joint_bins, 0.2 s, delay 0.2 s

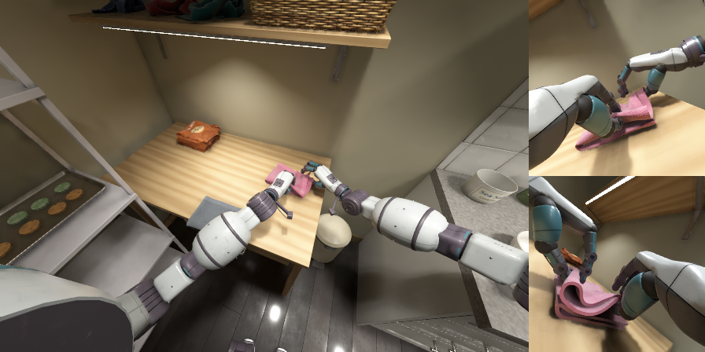R joints 67 45 -87 87 66 23 -2, 761 -65 870, 53 57 -63, 44 45 78, 24, tips 21 36 153, 30 80 154, 6 80 154. L joints 24 21 -34 110 -12 -40 43, 682 8 862, 52 -22 -82, -82 15 -56, 0, tips 23 -51 151, 31 -71 155, 6 -69 153. Torso joints 531. Base. Head 12 48. Camera 152 16 1506, 65 14 -74, 21 -98 0

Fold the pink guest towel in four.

129 131 126 129 125 130 132 68 128 127 128 128 129 128 128 129 128 128 128 128 128 128 128 128 0 128 128 128 128 128 128 128 128 128 128 128 128 128 128 128
